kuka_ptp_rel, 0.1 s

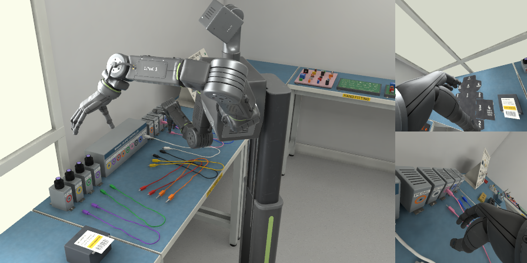R joints 6 -4 72 103 -29 -71 45, 181 -598 891, 8 -5 -100, -43 -90 1, 30, tips 12 18 105, 20 61 106, 5 61 106, -8 34 55, -18 33 50. L joints -25 133 40 109 101 -58 50, 519 235 1348, 0 0 -100, -100 0 0, 81, tips 13 10 103, 18 -89 104, 3 -90 105, -11 -90 102, -24 -88 86. Torso joints 881. Base. Camera 452 1346 1896, -18 -87 -46, -98 20 1

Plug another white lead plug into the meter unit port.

R: PTP_REL {A1 -2.54, A2 -1.00, A3 -2.88, A4 1.25, A5 0.04, A6 -0.24, A7 2.94}
R: GRIP(30.0)
L: PTP_REL {A1 -0.10, A2 0.06, A3 0.02, A4 -0.10, A5 0.02, A6 0.03, A7 -0.04}
